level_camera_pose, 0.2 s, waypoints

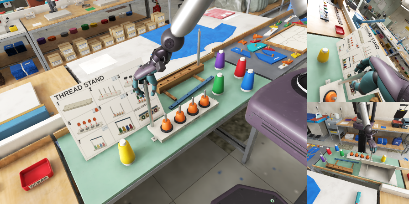R -80 472 620, 1 100 0, -98 1 17, 29, tips 15 25 124, 24 69 125, 7 69 125, -10 40 66, -21 39 60. Base. Camera 690, -7 64 76, 99 11 0
R480618405501600500402501517029t500500500i500500500m500500500r500500500l500500500 B500500500

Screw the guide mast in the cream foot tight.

R480618405501600500402500482029
